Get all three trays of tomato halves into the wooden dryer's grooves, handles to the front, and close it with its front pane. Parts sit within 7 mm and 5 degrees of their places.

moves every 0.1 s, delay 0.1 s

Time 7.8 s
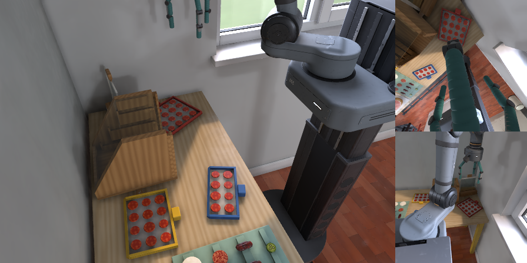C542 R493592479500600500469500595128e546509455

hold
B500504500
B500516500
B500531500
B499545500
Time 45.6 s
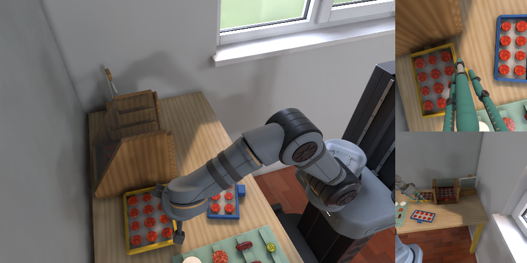C542 R479679366481586548575481564039e543593347

R532486510
R540490512
R545493513500500500500
R547494513
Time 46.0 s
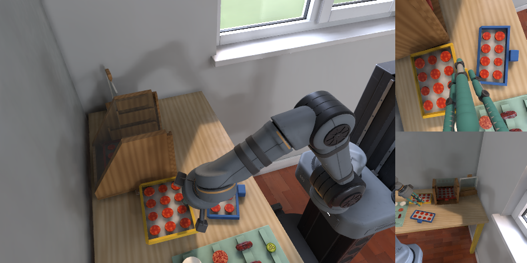C542 R493673371480586547574481564039e557585350

R548494514500500499500
R547494514
R545494515
R538493520501500500500
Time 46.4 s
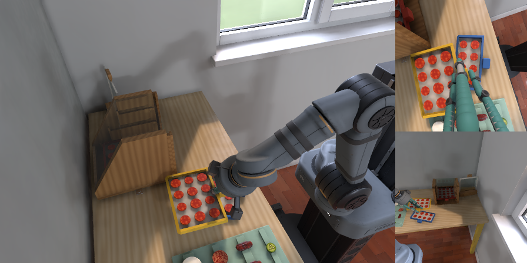C542 R514671377480586547574482565039e576579354

R529493525
R516493532500500499500e522499505
R505493538500500499500e511500501
R497492543e501500500
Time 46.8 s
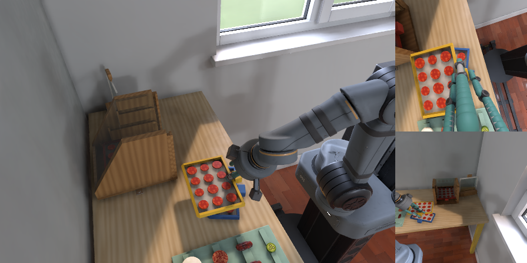C542 R525668389480586546573481566039e591577358

R491491547501499501500
R489491549
R488492549501499501500
R488492548
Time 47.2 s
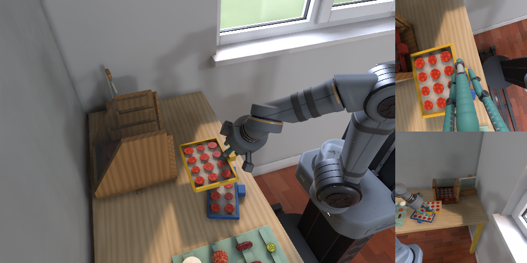C542 R521665410479586546572481567039e589577360

R489491547500499501500
R489491547
R488492546501499501500
R488493539
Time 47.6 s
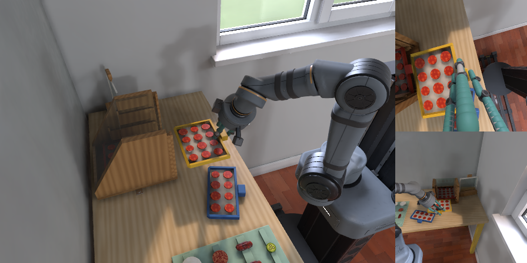C542 R516662431479586546571482568039e580577366

R487494531
R488495521500499501500
R490497513
R493498505
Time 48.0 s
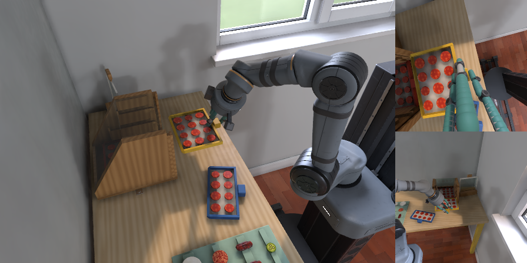C542 R510660443478586546570481569039e572577374

R495499500
hold
hold
hold
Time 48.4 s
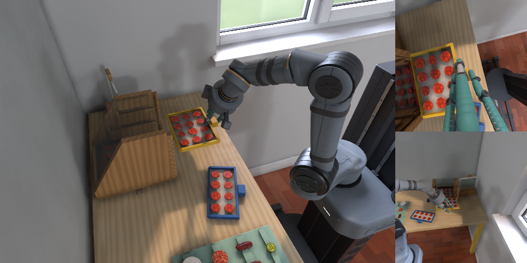C542 R509660444478586546570481569039e570578375

R499499499
R497499499
R493500497
R489500496500500501500
R484499495
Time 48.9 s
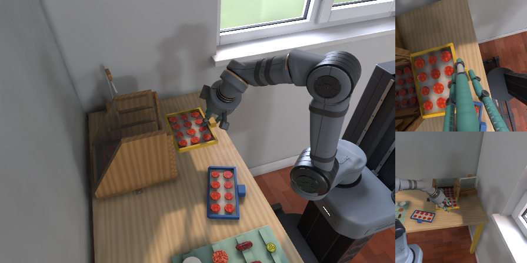C542 R506660443478586546570481569039e569578376

R480499493
R476500492
R473500491
R469500490
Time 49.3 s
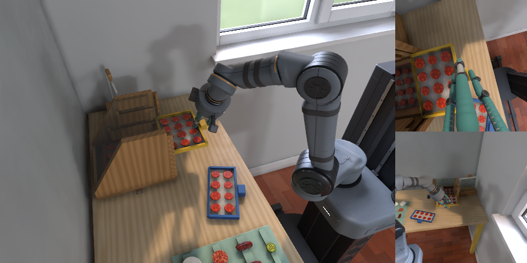C542 R497660440478586546570481568039e564579377

R466500489
R466500489
R468500490
R476500493
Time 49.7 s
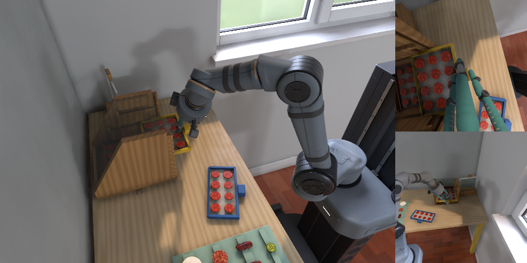C542 R483660435478586546570481569039e554582379

R485500495500499501512
R494500498
hold
R500500500
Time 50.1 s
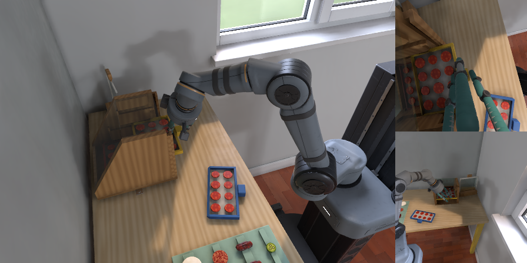C542 R477660433478586546570481569048e548584380

hold
hold
R501497500
R502494501499500501500
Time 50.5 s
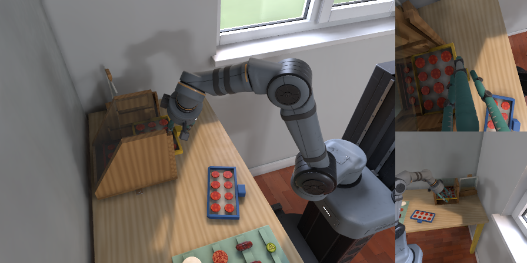C542 R477660433477586546570482569052e548584380

R503489501498500502500
R506487502496500502460
R512491502493499504460
R517498503489498507460
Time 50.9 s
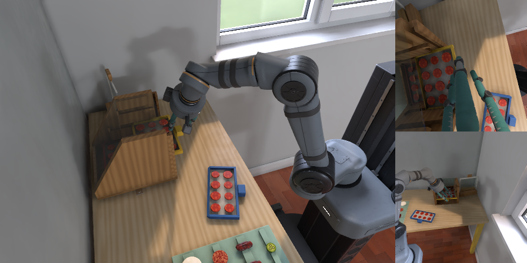C542 R479655434474587542570487570051e551582380

R522502504487498509460
R523506503486497509460
R518511502486497509500
R510514501487498508500
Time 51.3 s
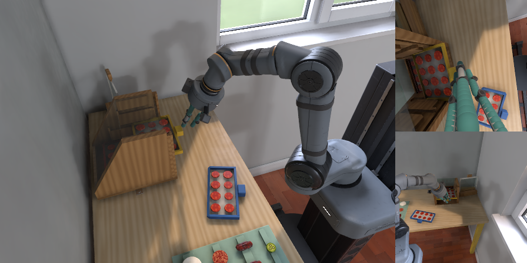C542 R488657435461589524568510573019e562578383

R499515499490498507500
R488515496493499505500
R477510492496499503500
R469505489498499501500
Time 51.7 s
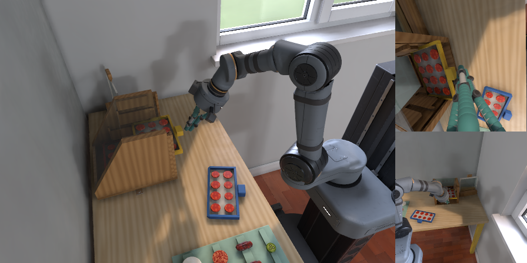C542 R486663434453587511565526572002e563578388

R466502488
R467501489
R473500491
R481499494
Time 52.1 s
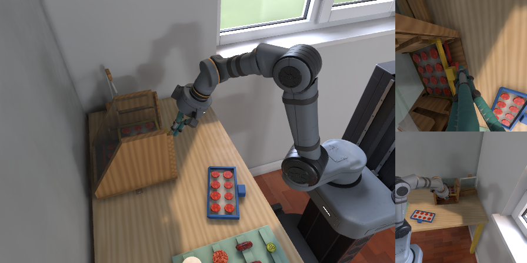C542 R473664430453588510564527572002e555580390

R489499496
R494500498
R497500499
hold
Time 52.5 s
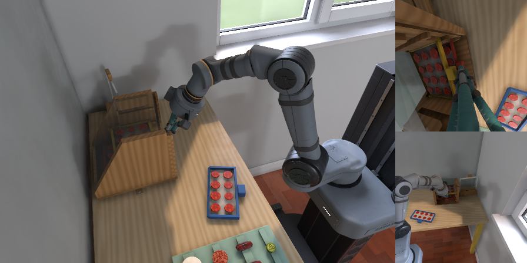C542 R468664428452587510564527572002e551582391

hold
hold
R503500501
R507500501
R514500500501501499500
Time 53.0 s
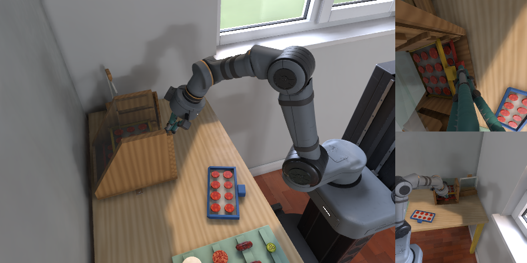C542 R469664428452587510564527572002e551582390

R520500496501502498540
R527502490502504497540
R533504484504505495540
R536506478505507494540
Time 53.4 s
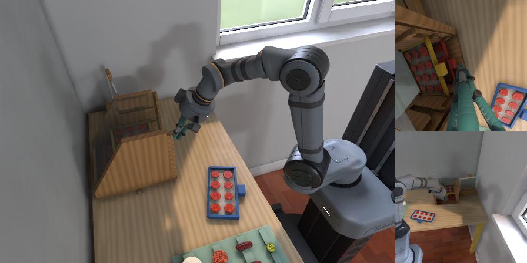C542 R479665426455588514568523570011e557580386

R538508473505508493500
R539509471505508492500
R539508471506508492500
R539508471506509492500
